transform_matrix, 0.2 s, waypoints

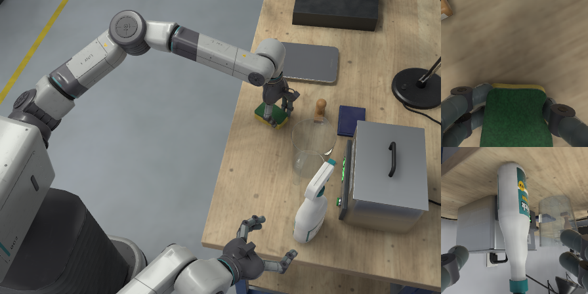R 796 31 166, 49 71 -50, -82 57 1, 84, tips 0 -51 145, 12 50 147, -12 50 147. L 748 486 27, 18 -10 -98, -49 -87 0, 40, tips 0 30 147, 12 -27 147, -12 -28 147. Camera 823 -328 1070, -19 53 -83, 97 22 -8
right matrix: -0.289 -0.824 0.488 0.796 -0.411 0.567 0.714 0.031 -0.865 0.005 -0.503 0.166; gripper: 0.084; thumb: 0.000 -0.051 0.145; index: 0.012 0.050 0.147; middle: -0.012 0.050 0.147
left matrix: 0.854 -0.489 0.178 0.748 -0.478 -0.872 -0.105 0.486 0.207 0.004 -0.978 0.027; gripper: 0.040; thumb: 0.000 0.030 0.147; index: 0.012 -0.027 0.147; middle: -0.012 -0.028 0.147

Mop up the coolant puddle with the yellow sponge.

right matrix: -0.289 -0.824 0.488 0.795 -0.411 0.567 0.714 0.030 -0.865 0.005 -0.502 0.167
left matrix: 0.853 -0.490 0.181 0.747 -0.479 -0.872 -0.104 0.485 0.208 0.002 -0.978 0.024; gripper: 0.025; thumb: 0.000 0.024 0.146; index: 0.012 -0.023 0.147; middle: -0.012 -0.023 0.146
